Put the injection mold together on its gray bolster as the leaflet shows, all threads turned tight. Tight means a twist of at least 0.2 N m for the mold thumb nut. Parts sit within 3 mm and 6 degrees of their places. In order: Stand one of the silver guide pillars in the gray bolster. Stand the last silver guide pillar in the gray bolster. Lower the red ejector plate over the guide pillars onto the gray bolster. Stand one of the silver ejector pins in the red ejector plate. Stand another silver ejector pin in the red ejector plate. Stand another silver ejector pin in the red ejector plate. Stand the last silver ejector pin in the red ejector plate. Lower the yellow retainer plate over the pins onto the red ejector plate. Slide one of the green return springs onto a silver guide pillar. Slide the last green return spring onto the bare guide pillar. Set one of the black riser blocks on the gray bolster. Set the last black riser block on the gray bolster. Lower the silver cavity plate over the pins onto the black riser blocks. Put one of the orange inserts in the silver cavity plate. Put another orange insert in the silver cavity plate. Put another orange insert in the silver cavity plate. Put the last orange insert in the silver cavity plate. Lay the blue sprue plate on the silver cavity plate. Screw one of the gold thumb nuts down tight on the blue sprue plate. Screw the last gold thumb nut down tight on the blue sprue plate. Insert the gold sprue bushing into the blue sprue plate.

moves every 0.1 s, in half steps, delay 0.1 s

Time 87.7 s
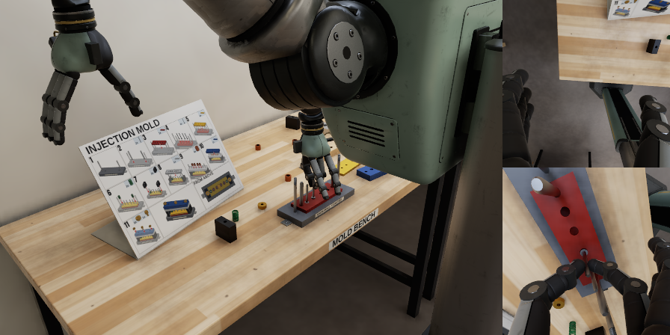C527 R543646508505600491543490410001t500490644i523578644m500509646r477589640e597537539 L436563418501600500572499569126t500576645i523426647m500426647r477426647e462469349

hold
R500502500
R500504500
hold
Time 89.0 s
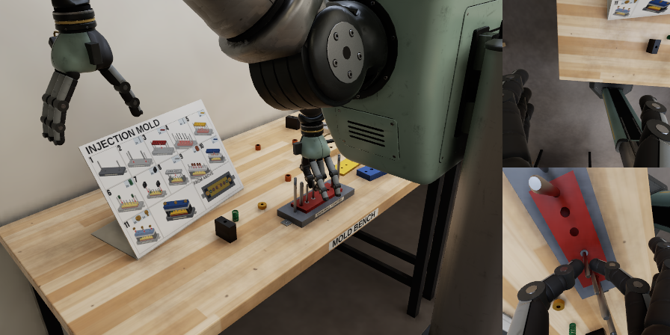C527 R542647508505600491543490410007t500487645i523579644m500512646r477590639e597537539 L436563418501600500572499569126t500576645i523426647m500426647r477426647e462469349

Ri500512493m500502500r500508494
Ri500514492
Ri500513492r500508494
Ri500510493
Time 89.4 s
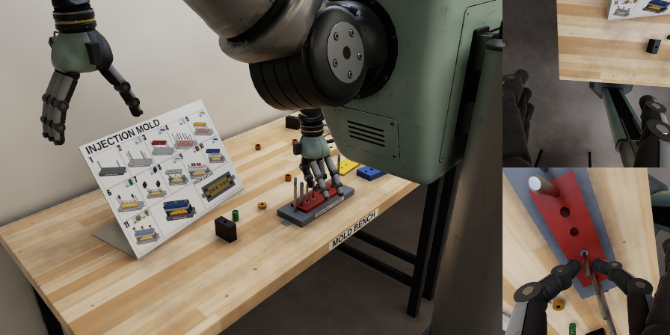C527 R542647508505600491543490410012t500484645i523593637m500514646r477596635e597537539 L436563418501600500572499569126t500576645i523426647m500426647r477426647e462469349

Ri500507494r500504496
Ri500504496r500504496
R501494498i500504496
R503476499t500499500r500502498
R504456501i500504496
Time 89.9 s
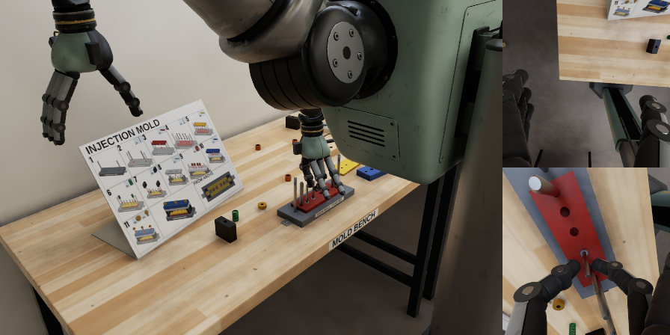C527 R542646508504600491543490410013t500484645i523598633m500515646r477598634e597537539 L436563418501600500572499569126t500576645i523426647m500426647r477426647e462469349

R505438509
R504430521
R510438549
R515454575t500498500i500504496m500502500
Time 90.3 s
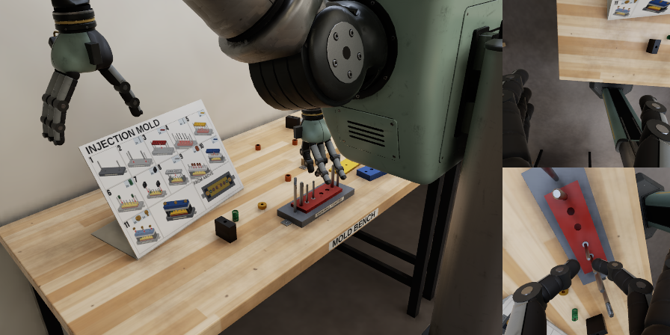C527 R543634511504600491543491410014t500483645i523598633m500515646r477596635e601531540 L436563418501600500572499569126t500576645i523426647m500426647r477426647e462469349

R517470591e536472502
R518482596
R516490599502500501500
R519496598i500504496
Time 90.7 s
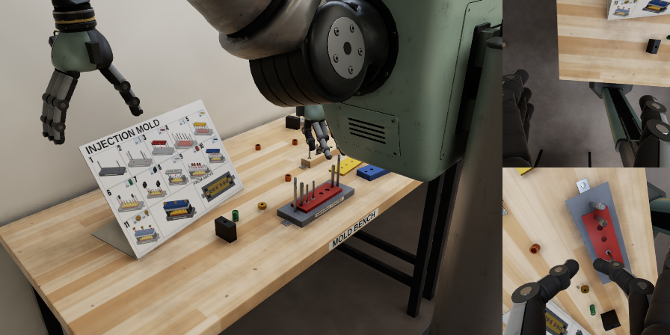C527 R546627530504600491543490410017t500482645i523598633m500516646r477596635e610525540 L437562418501600500572499569126t500576645i523426647m500426647r477426647e462468349

R519498598
R518500596
R517502597
R517506597i500504496
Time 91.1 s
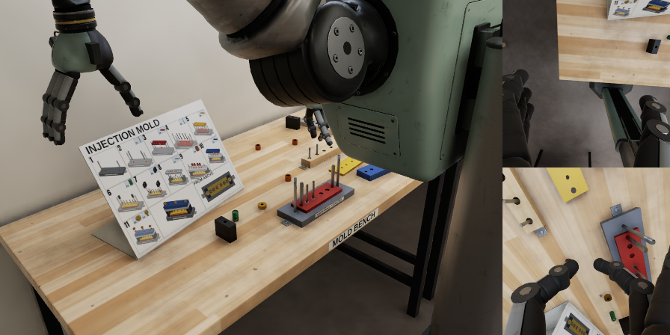C527 R550627552504600491544491410017t500481645i523598634m500516646r477596635e612525540 L437563418501600500572499569126t500576645i523426647m500426647r477426647e462468349

R516514595
R515522590
R514538583
R513552570504500501500
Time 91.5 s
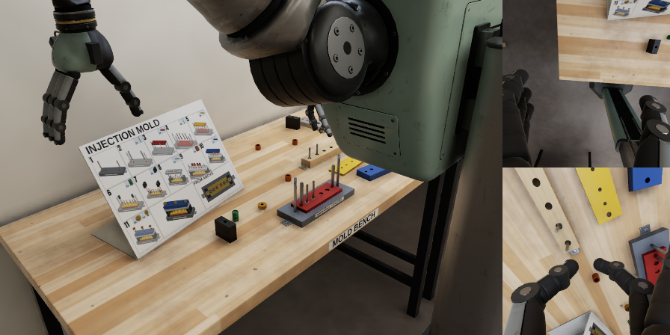C527 R554630573504600491544490411017t500481645i523597634m500516646r477596635e606527540 L437563418501600500572499569126t500576645i523426647m500426647r477426647e462468349

R508554538i500504497
R504546512
R503526499
Ri500504496
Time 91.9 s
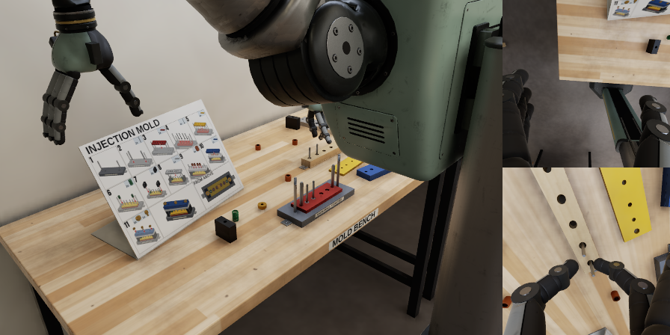C527 R556641583504600492544491410017t500481645i523599633m500516646r477596635e598534540 L436563418501600500572500569126t500576645i523426647m500426647r477426647e462468349

hold
Ri500504497
Ri500503498
Ri500503497
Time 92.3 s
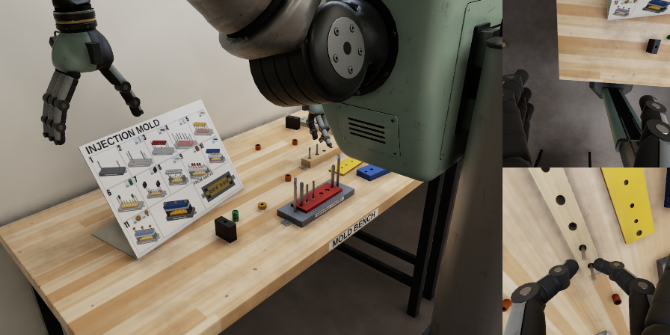C527 R556642583504600493544492410017t500481645i523600632m500516646r477596635e598535539 L437563418501600500572499569126t500576645i523426647m500426647r477426647e462468349

hold
R500498496i500502498
hold
hold
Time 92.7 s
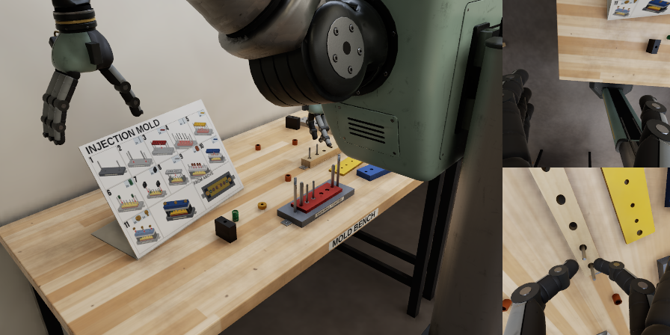C527 R556642583504600493544492410017t500481645i523600631m500516646r477596635e598535539 L437563418501600500572499569126t500576645i523426647m500426647r477426647e462468349

hold
R501504498498500499500
R501512498
R501526498
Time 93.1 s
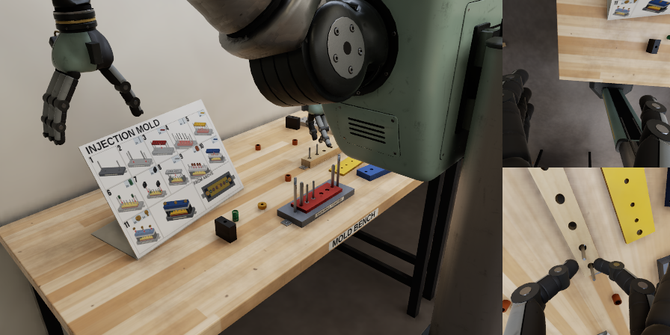C527 R556643583504600492544491411017t500481645i523601631m500516646r477596635e597535539 L437563418501600500572499569126t500576645i523426647m500426647r477426647e462468349

R501538496
R501536496
R501522498
R503508499
